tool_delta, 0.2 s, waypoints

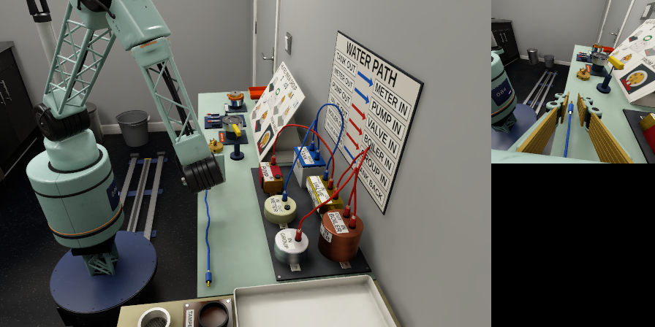R -141 641 970, -10 50 86, 99 0 12, 24. Camera 701, 0 55 84, 100 0 0

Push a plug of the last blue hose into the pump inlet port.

R486499508500500500500
